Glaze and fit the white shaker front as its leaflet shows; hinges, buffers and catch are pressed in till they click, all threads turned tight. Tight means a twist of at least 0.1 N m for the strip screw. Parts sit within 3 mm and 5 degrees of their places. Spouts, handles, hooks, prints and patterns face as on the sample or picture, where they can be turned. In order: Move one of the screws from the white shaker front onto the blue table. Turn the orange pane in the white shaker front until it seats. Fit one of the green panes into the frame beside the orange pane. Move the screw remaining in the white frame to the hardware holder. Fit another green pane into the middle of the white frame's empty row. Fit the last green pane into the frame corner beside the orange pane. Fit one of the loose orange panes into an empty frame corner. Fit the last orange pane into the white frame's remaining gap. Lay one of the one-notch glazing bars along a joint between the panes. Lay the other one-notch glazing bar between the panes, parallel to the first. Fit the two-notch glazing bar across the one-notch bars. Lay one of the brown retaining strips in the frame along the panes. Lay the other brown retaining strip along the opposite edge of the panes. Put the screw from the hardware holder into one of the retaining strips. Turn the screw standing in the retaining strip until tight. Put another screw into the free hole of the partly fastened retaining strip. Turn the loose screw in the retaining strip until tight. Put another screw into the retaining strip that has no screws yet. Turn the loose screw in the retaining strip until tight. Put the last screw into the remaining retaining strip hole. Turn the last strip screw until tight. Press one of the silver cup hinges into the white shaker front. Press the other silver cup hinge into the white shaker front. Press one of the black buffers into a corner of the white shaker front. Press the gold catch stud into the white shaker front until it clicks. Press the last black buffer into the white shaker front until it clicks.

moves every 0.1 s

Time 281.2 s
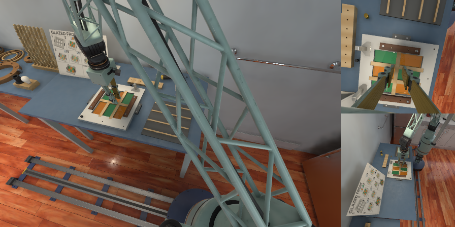C556 R422662390498600500477500403030e477493327

R556500527
R556499527
R556500527
R555500527
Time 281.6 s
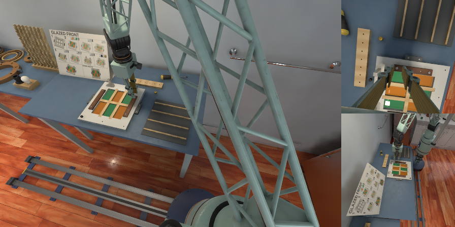C556 R447662402498600500477499403030e491490334

R555500527
R553500526
R550501525
R539504519
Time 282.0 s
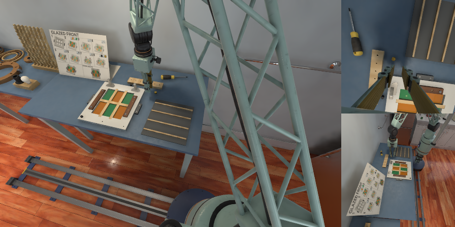C556 R467662412498600500477499403030e505490341

R523509511
R509510504
R502506501
hold
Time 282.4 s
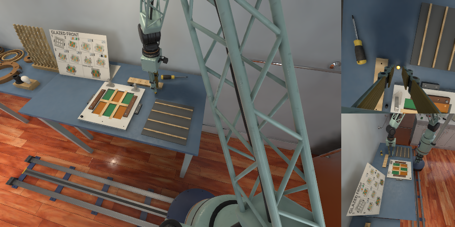C556 R476665416499600500476500403030e508491345

hold
R499507500500500499500
R499515500
R499518500
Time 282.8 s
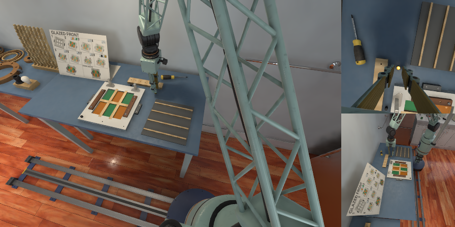C556 R476668416500600500476500403030e507493346

R500515499
R500511500
R500508500
R500504500
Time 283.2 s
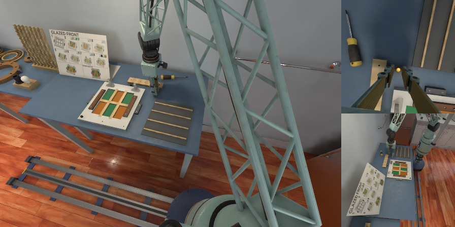C556 R476673416500600500476500403030e506497348

hold
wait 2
R500500500500500500478
hold
hold
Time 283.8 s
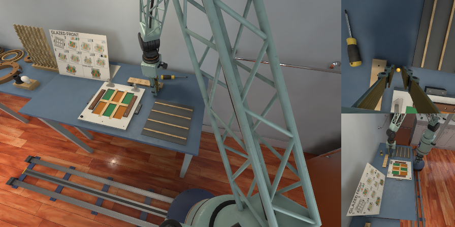C556 R476673416500600500476500403029e505497348

hold
hold
hold
R500495500
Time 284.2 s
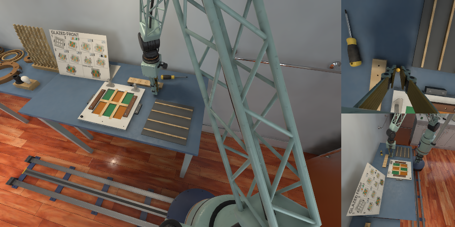C556 R476673416500600500476500403016e505497348

R500485499
R493474494
R482468486
R469475475
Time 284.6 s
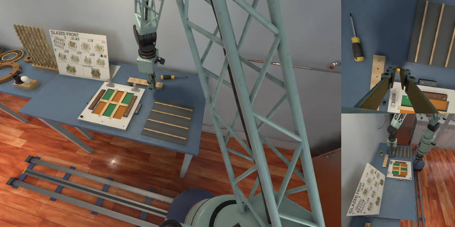C556 R471662412500600501476501403016e505490342

R458488467
R452499462
R450501460
R450500460
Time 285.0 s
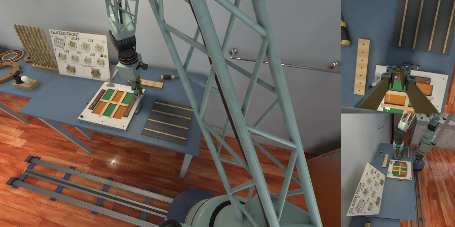C556 R450661395501600501476501403016e493486332

R451500460
R451501460
R451501460
R450501460
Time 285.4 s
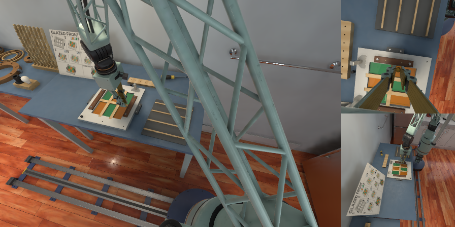C556 R429661378501600501476501403016e480486321

R450501460
R451501461
R453500463
R460502468
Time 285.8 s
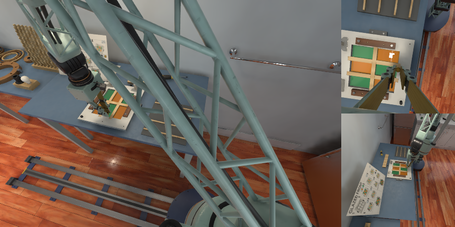C556 R408661361502600501476501403016e467487311

R471506476
R483511486
R492515495
R498514500
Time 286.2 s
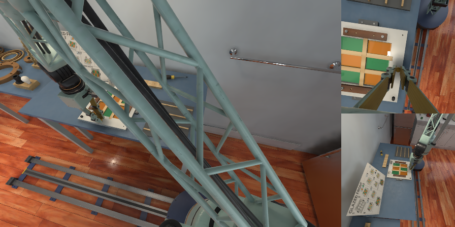C556 R402666356501600500476500403016e461491308

R501508501
hold
hold
hold
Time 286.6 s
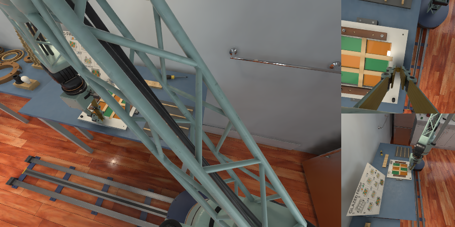C556 R402667356500600500476500403016e461492309

R500502500
R500505500
R499506500
R500505500
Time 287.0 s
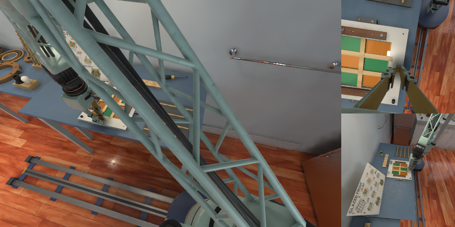C556 R402669356500600500476500403016e460493309

R500503500
hold
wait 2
R500500500500500500510
hold
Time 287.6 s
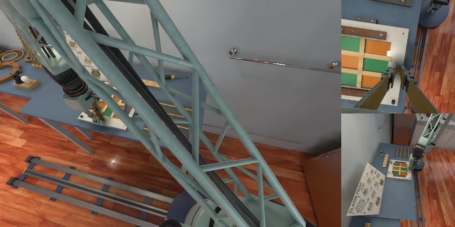C556 R402669356500600500476500403016e459493310

hold
hold
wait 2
R500498500
R501493500
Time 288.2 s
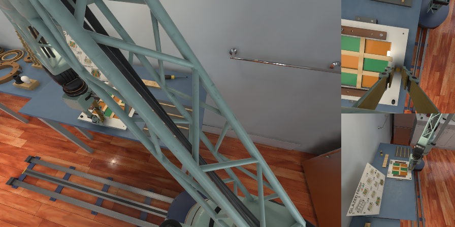C556 R402669356500600500476500403026e460493309

R501492500
R500495500
hold
hold
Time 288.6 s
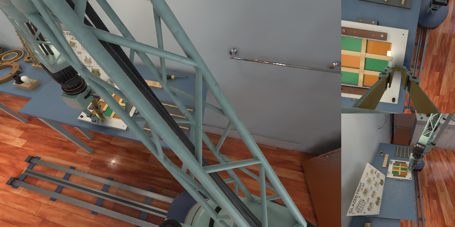C556 R402667356500600500476500403027e461492309

hold
R500500500500500500474
hold
hold
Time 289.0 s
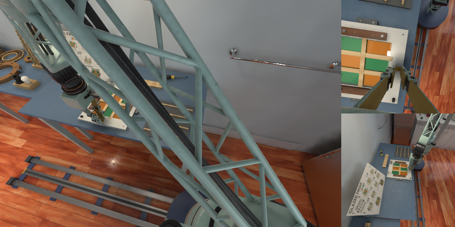C556 R402667356500600500476500403019e460492309

hold
hold
hold
R500502500
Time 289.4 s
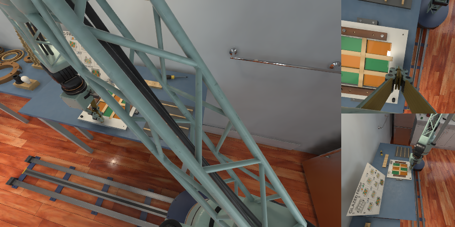C556 R402667356500600500476500403000e461492309

R500507500
R500510500
R500511500
R500513500
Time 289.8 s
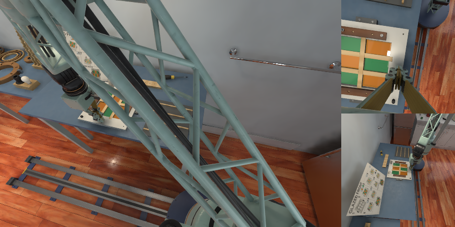C556 R401669356500600500476500403000e459493310

R500517500
R500519500
hold
R500517500
R500511500
R500505500
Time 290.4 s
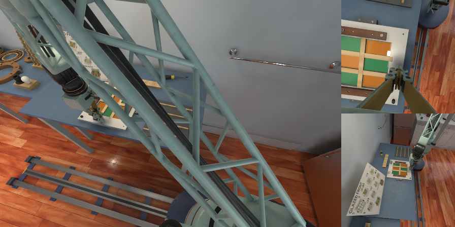C556 R402669356500600500476500403000e460493310

R500498500
R500494500
hold
hold
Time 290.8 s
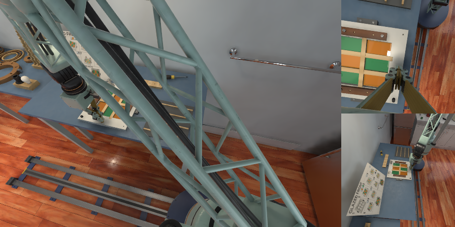C556 R402667356500600500476500403000e460492309

hold
hold
R500500500500500500526
R500500500
hold
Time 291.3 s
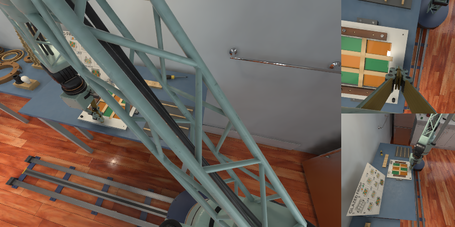C556 R402667356500600500476500403000e461492309

hold
hold
hold
R500502500
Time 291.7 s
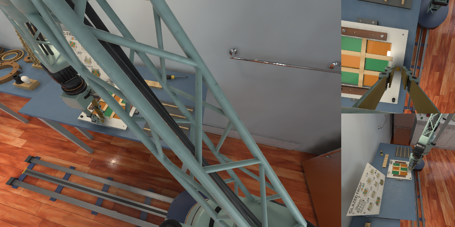C556 R402667356500600500476500403026e461492309

R499505500
R499506500
R500505500
R500503500
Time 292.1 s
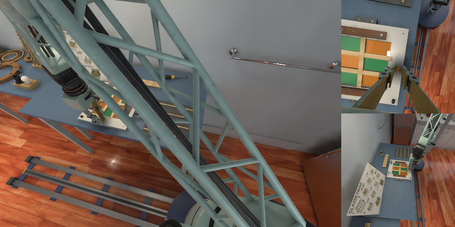C556 R402669356500600500476500403026e460493309

R500502500
hold
hold
R500500500500500500488
hold
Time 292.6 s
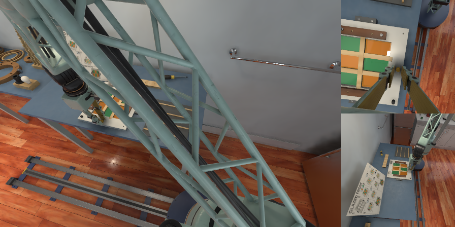C556 R402669356500600500476500403024e459493310

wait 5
R500499500
hold
hold
hold
R500499500500500500510
hold
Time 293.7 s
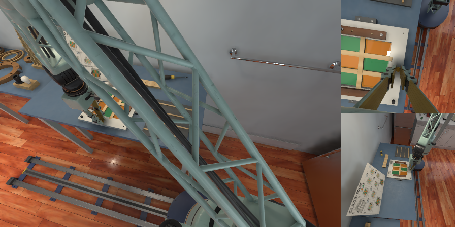C556 R402669356500600500476500403018e459493310

hold
hold
R500495500
R501485501
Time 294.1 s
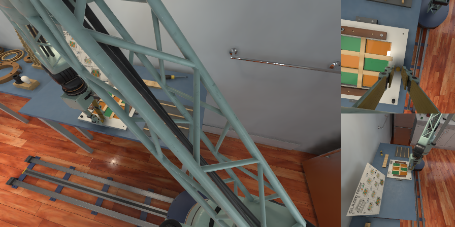C556 R402668356500600500476500403027e460492309

R504478509500495500500
R508476523500486500500
R513483538500478500500
R518492548500473500500
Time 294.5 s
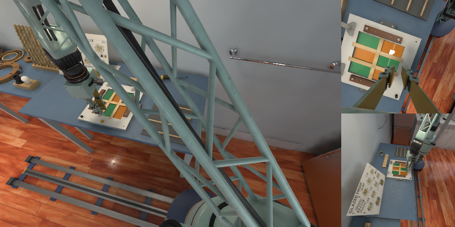C556 R406659368500600500501500400027e466489312

R520499553500470499500
R520501555500469499500
R520500555501469500500
R521500555501469500500
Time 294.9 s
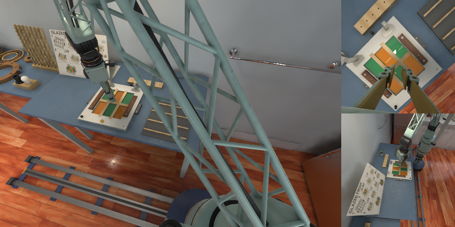C556 R415659392500600499546499411027e472495325

R521501555501468500500
R520501556502468500500
R521501556502468500500
R521500556502468500500
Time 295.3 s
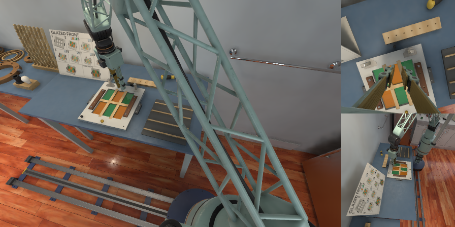C556 R424659416500600498582499443027e478503338

R520503554502470500500
R518504550502472500500
R513510536502480500500
R506517517502490500500
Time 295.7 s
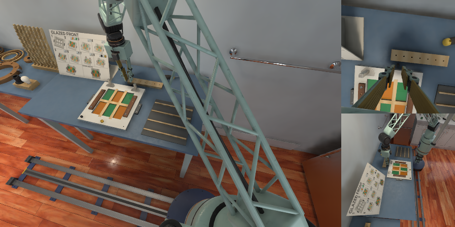C556 R431662434500600498597499476027e483513349

R500516504
hold
hold
R500499499
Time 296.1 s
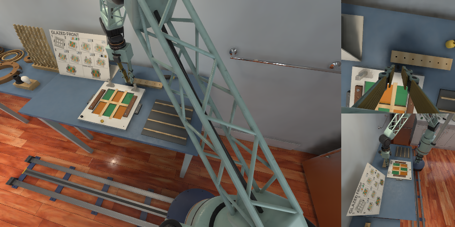C556 R430665434501600500597499477027e482515351

hold
hold
R500507500
R500515501
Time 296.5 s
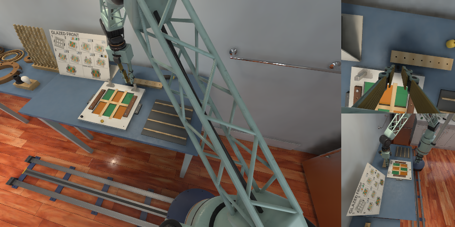C556 R430667434501600500597499476027e482516351

R500519501
R500515500
R500510500
R500508500
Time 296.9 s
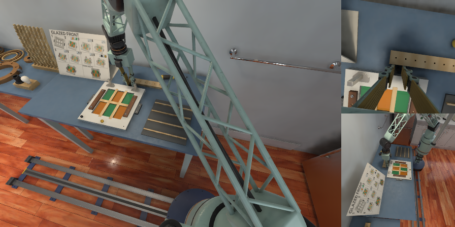C556 R430673434501600500597499476027e481519353

R500505500
hold
hold
hold
R500499500500500500473
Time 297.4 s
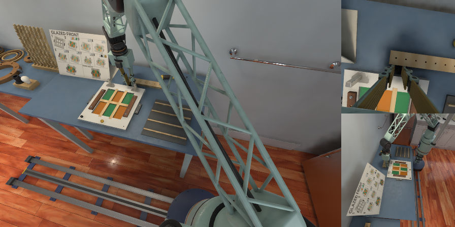C556 R430674434501600500597499476027e481520353

hold
R500500500
hold
hold
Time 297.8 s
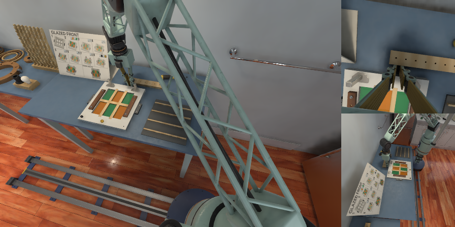C556 R430673434501600500597499476012e481520353

hold
R500495500
R500486499
R500472497
R500460494
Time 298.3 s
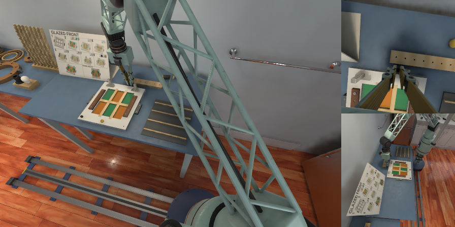C556 R430669434500600500597500476012e482516351

R501457483
R502465466
R502479451
R502491442
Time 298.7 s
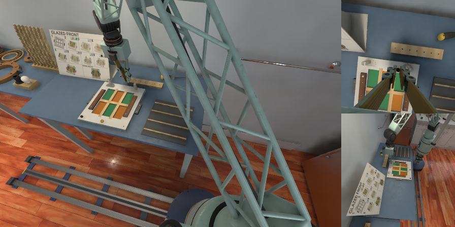C556 R431653421499600502597501476012e485499339

R503498440
R503501439
R503500439
R502500439
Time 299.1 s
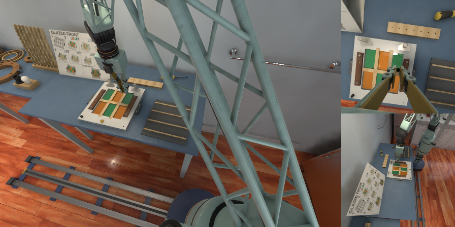C556 R432652398500600502597501476012e485486325

R503500439
R503501439
R503501440
R502501441
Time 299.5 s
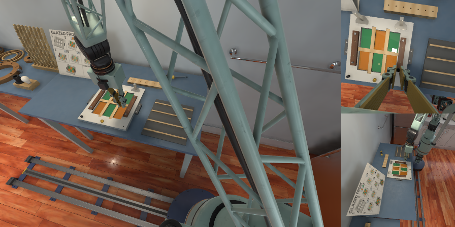C556 R434652368500600502597501476012e484476311

R502503448
R502507459
R501512472
R500517484
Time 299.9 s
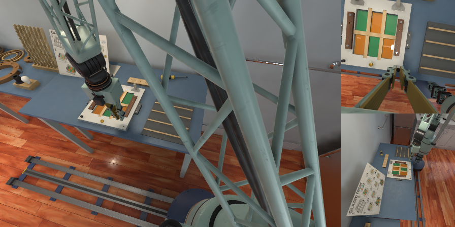C556 R435654351500600502597500476012e482472303

R500521493
R500522498
R500520500500500501500
R500519500
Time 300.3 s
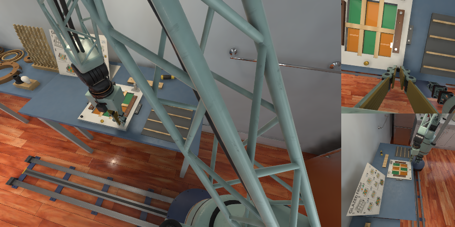C556 R435664348501600500597499476012e477477307

R500513500
R500506500
R501501500
hold
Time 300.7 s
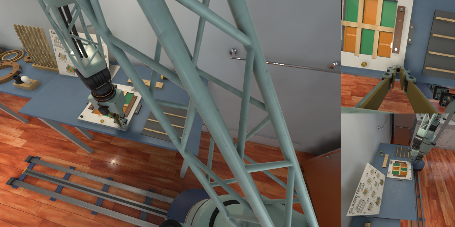C556 R435667348500600500597500476012e476479308

hold
R500503500
R500506500
R500507501
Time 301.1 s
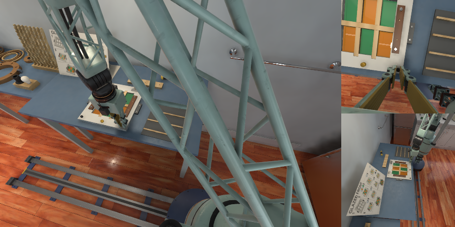C556 R435669348500600500597500476012e475480309

R500505500
R500503500
hold
hold
R500504500
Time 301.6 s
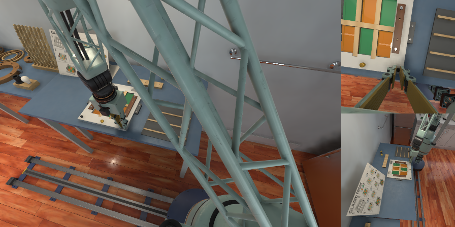C556 R435670348500600500597500476012e475481310

R500507500
R500511500
R500514500
R500516500
R500518500
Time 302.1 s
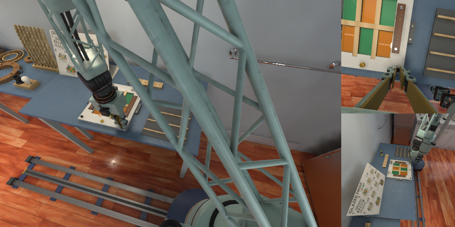C556 R434670348500600501597500476012e474481310

R500520500
hold
R500515500
R501510500
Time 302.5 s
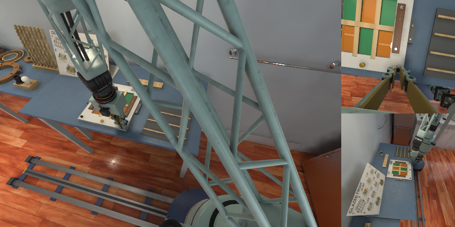C556 R434670348500600501597500476012e474481310

R501509500
hold
R500508500
hold
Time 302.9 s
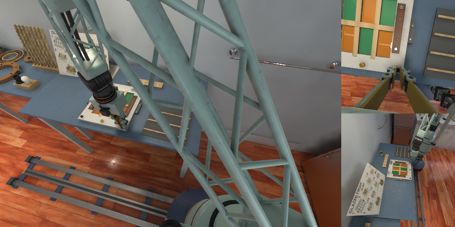C556 R435670348500600501597500476012e474481310

R500508500500500500510
R500508500500500500506
hold
hold
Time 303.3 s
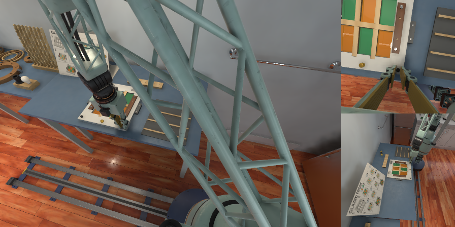C556 R435671348500600500597500476018e474481310

hold
R501504500
R501501500
R500500500
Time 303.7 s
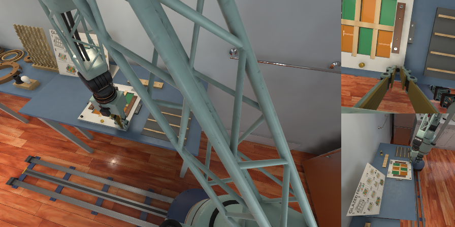C556 R435670348500600500597500476018e474481310

R499499500
hold
R500499501
hold
